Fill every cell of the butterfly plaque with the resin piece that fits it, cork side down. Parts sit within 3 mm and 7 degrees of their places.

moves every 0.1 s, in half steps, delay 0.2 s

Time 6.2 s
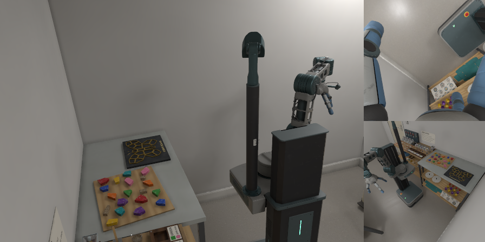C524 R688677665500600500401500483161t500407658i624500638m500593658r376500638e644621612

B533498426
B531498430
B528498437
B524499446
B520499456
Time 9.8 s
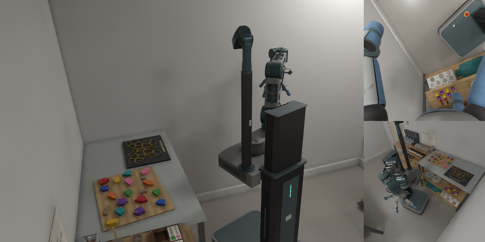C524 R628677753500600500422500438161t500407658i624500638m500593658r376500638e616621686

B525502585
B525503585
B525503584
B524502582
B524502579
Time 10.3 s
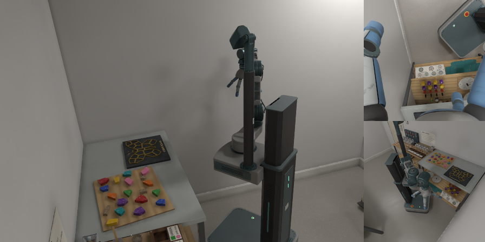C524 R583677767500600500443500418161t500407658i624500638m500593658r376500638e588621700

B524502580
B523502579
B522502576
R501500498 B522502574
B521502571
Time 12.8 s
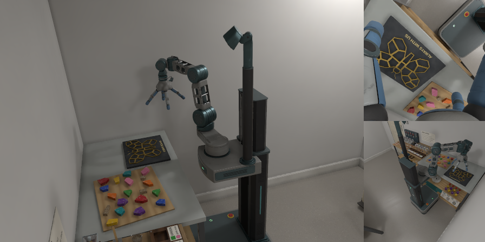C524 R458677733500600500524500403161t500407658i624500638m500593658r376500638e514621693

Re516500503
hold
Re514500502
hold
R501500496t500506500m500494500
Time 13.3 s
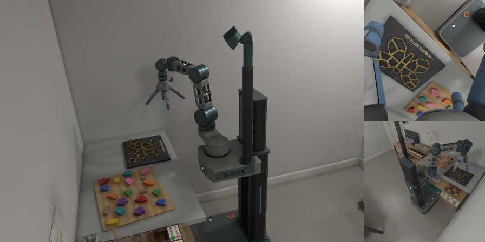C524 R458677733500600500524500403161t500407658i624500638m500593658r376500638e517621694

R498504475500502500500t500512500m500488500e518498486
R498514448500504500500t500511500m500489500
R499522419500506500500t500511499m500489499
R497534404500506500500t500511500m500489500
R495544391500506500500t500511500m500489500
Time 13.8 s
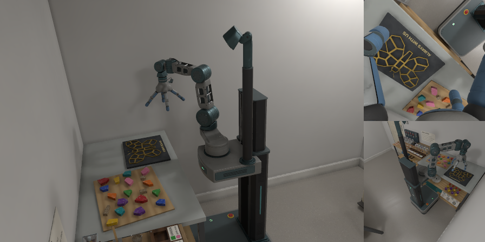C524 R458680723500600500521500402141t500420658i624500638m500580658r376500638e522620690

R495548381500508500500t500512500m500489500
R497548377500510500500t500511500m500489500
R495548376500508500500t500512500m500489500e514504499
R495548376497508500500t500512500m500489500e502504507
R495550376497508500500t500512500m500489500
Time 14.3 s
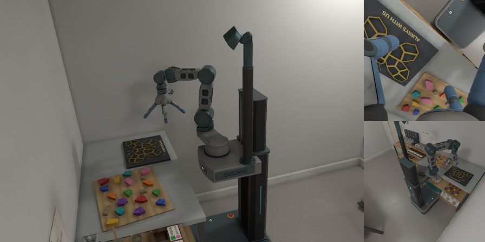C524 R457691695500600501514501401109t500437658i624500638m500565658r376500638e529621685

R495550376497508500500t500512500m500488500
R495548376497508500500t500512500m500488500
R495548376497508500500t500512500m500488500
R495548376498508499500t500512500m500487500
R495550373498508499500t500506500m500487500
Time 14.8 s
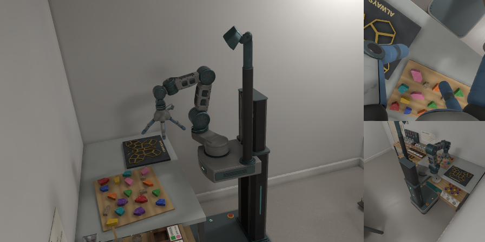C524 R457704663500600501506501400073t500456658i624500638m500548658r376500638e521622686

R495550373497510500500t500504500m500494500
R496550374497510500500
R496548374497508500500t500506499i499500502m500494498r501500502
R495548373497508500500t500501500i500500501m500498500r500500501
R495550373497508500500m500498500
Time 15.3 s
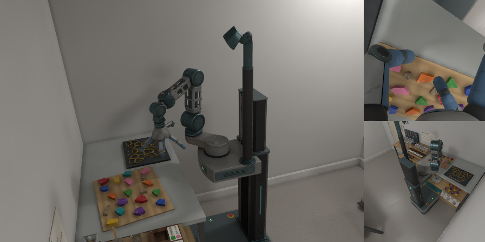C524 R456718631500600501498501400052t500466658i624500638m500536658r376500638e501620672

R495550373497508500500
R495550373497508500500
R495548373497508500500
R495548376497510500500
R494544388497508500500
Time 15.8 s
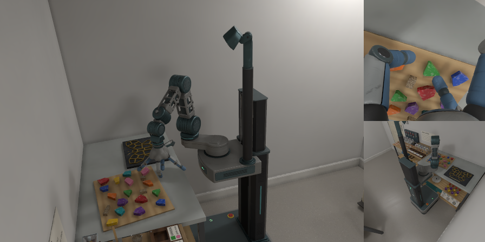C524 R455731598500600501490501400048t500467658i624500638m500534658r376500638e485623643

R495540405497506500500
R496534432497504500500
R499530456
R498522472498502499500
R499512477499502502500
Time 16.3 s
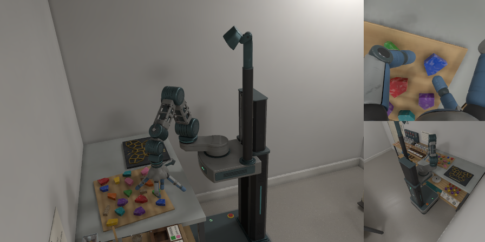C524 R454741574500600501485501401048t500467658i624500638m500534658r376500638e479629622

R499504486499502502500
hold
hold
hold
R500518500t500505500m500495500
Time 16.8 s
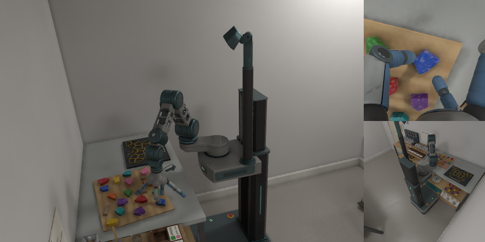C524 R454744570500600500483500401048t500467658i624500638m500534658r376500638e478630619

R500534500
R500532500t500506500m500495500
R500520500t500506500m500495500
Rt500506500m500495500
Rt500506500m500495500
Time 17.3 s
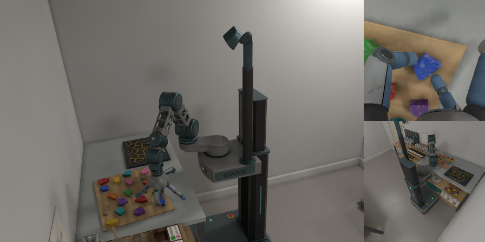C524 R454749570500600500483500401037t500473658i624500638m500529658r376500638e476633615

Rt500502498m500496498
R500498500t500502498i498500502r502500502
R500486500i496500503r504500503
R499470504500502500500i496500503m500496498r504500503
R492462527500516500500i496500503r504500503
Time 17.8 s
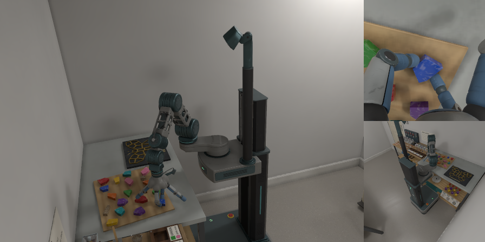C524 R454749570500600500483500401033t500475657i623500639m500527658r377500639e477632616

R482462554500536500500i494500504r506500504
R474470581501554498500
R468478597501566498500
R466488611500574500500
R462496621500580500500e502490582
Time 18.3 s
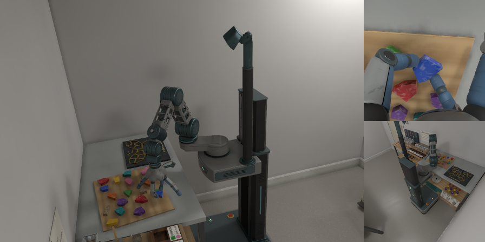C524 R450741583500600500455500411033t500475657i615500645m500527657r385500645e478627630

R461498626500584500500
R461500626501584498500
R460500624501584498500
R460500624500584500500
R460500624502584501500
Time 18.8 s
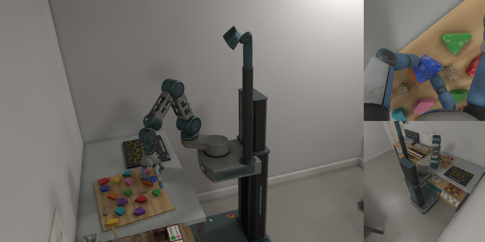C524 R439740618501600500404500473033t500475657i614500645m500527657r386500645e479624650

R461500626503584500500
R460500624500584500500
R460500624500584500500
R461500626502584501500
R461500623502584501500e483510552
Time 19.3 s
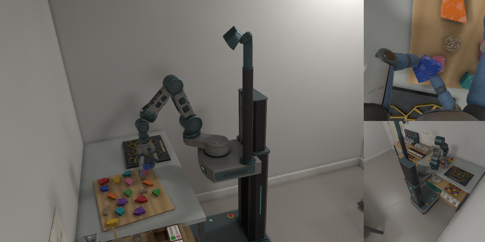C524 R429740648500600499409501542033t500475657i614500645m500527657r386500645e477624665

R461500623502584501500e479514554
R461498626502584501500
R460498624502584501500
R460500624500584500500
R460500624500584500500
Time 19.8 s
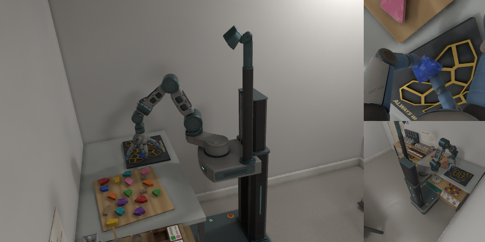C524 R417739684500600500473500596033t500475657i614500645m500527657r386500645e472628678

R460500624502584501500
R460500624502584501500
R461500623502582501500
R464502610502574501500
R472504590502562501500
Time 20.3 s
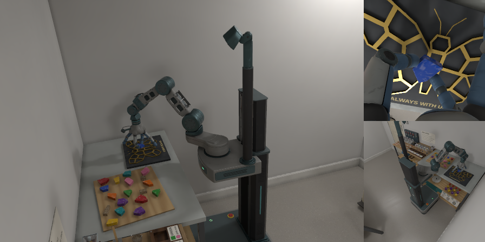C524 R407740714500600499541500591033t500475657i614500645m500527657r386500645e462637692

R480512562503542500500
R487520542503528500500
R489518528502518501500
R491510522502514501500
R497504513502508501500
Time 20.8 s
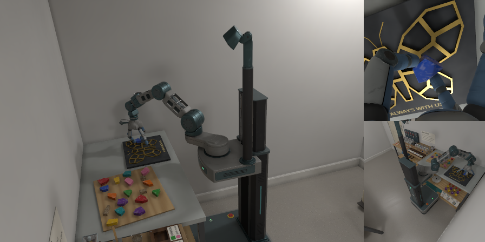C524 R401743733501600500577499564033t500475657i614500645m500527657r386500645e456646700

hold
hold
hold
R497508497500502500500
R497514495
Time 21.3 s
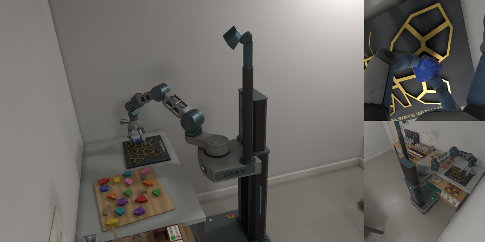C524 R400744735500600500580500560033t500475657i614500645m500527657r386500645e456647701

R498514496
R501512498
R500512500
R500512500
hold
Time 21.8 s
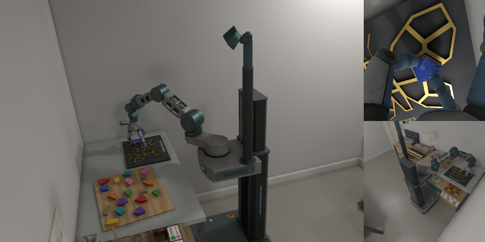C524 R400747735500600500580500560033t500475657i614500645m500527657r386500645e455649701

R500502500
hold
hold
R500498500t500501500m500497499
R500496500m500499500
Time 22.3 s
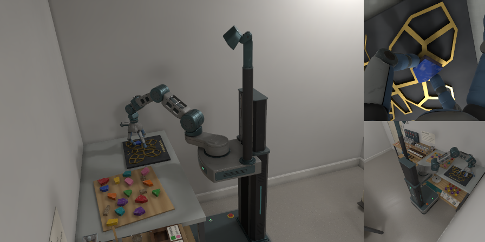C524 R400748735500600500580500560033t500476657i614500645m500527657r386500645e454649701

R500496500t500499500m500501500
R500492500t500497500m500503500
R500480500t500495500m500505500
R500470494500498500500t500488500i505500497m500510500r495500497
R504470471500492500500t500490500i506500496m500507500r494500496e516476488
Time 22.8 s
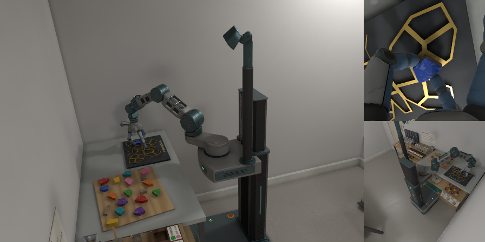C524 R400747735500600500580500560037t500473658i614500645m500529658r386500645e455648701

R508476446500486500500i506500496r494500496e518466473
R513486421500482500500i505500496r495500496e517460459
R514496400500476500500i504500497r496500497
R515500386498472499500
R518500380498470499500
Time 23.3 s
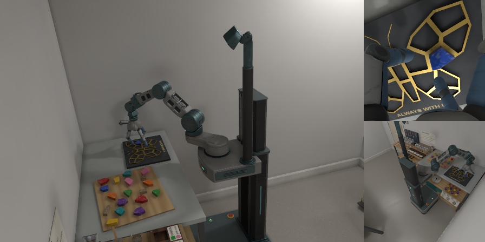C524 R402741719500600501571500570056t500462658i623500639m500537658r377500639e459639693

R518500374498468499500i501500499r499500499
R519500373500468500500
R519498376500470500500
R519498376498470499500
R518500374498468499500
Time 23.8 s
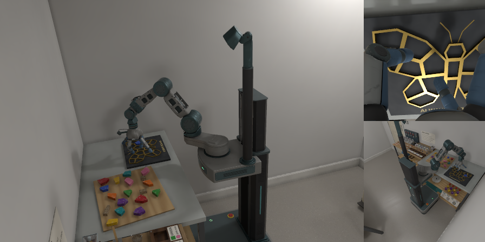C524 R407741689499600501551500586056t500462658i624500638m500537658r376500638e464631676

R518502374498468499500e509490447
R518500374498470499500
R519500376498470499500
R518500374500468500500
R518500374500468500500
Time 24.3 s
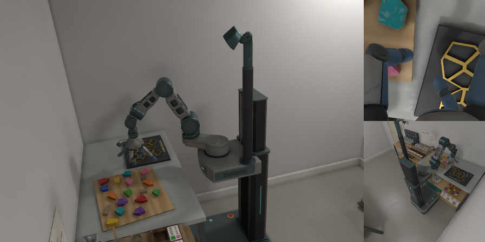C524 R413741653500600500522500598056t500462658i624500638m500537658r376500638e466628660

R516498376500470500500
R518500374498470499500
R518500374498468499500
R519500376500468500500
R519500376500468500500
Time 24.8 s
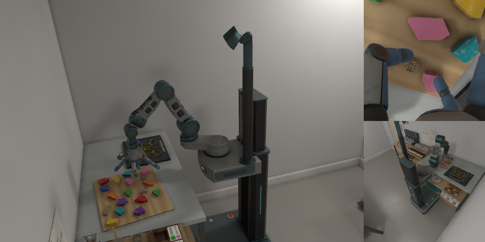C524 R418741620500600500493500600056t500462658i624500638m500537658r376500638e466628643

R518500374500468500500e496514435
R518500374498470499500
R519500376498470499500
R518500374499468502500
R518500377499468502500
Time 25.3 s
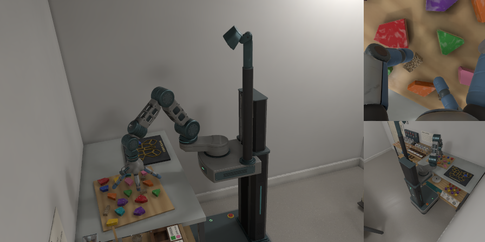C524 R422741590501600501468500595056t500462658i624500638m500537658r376500638e465631624

R516502391499472502500
R514506408500478500500
R509516436500484500500
R504522459497490500500
R504518471497494500500
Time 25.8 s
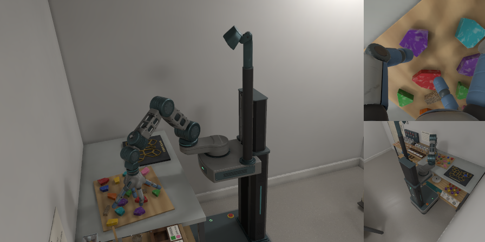C524 R427742561500600501445499584056t500462658i624500638m500537658r376500638e465638606

R503510476499494502500
R503504484
hold
hold
hold
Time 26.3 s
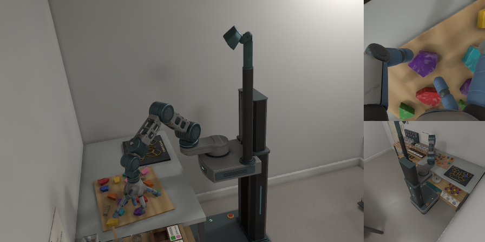C524 R428745555500600500441500581056t500462658i624500638m500537658r376500638e465640602

R502512501t500505500m500495500
R503524503
R503524503t500505500m500495500
R502516501t500505500m500495500
R500506500t500505500m500495500
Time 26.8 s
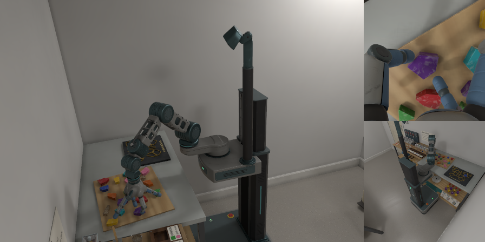C524 R428748555500600500441500581048t500467658i624500638m500533658r376500638e464641601

Rt500505500m500495500
Rt500502499m500497499
R500498500i498500502m500496498r502500502
R500486500i496500503r503500503
R499470504t500502499i496500504r504500503
